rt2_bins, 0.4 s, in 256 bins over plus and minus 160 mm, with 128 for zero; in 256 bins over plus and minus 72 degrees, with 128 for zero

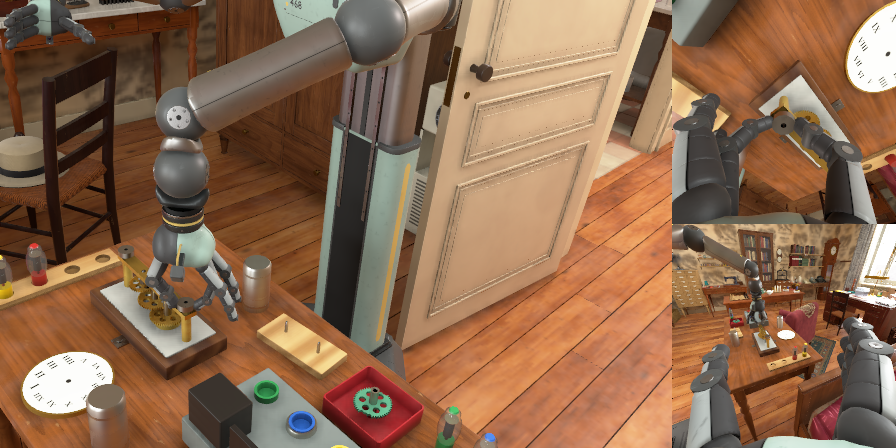R 536 -347 357, 41 91 -7, 91 -40 8, 126, tips 0 -75 145, 23 74 147, 0 74 147, -23 74 147. L 630 268 116, -1 -1 -100, 72 -69 0, 20, tips 0 19 144, 23 -78 145, 0 -19 146, -23 -78 145. Base. Camera 1090 978 791, -64 -57 -52, -71 70 10

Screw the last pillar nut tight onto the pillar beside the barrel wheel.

0 128 128 128 128 128 128 0 128 128 128 128 128 128 128 128 128 128 128 128 128 128 129 128 128 128 209 128 151 138 128 128 128 128 95 147 128 128 128 128 128 128
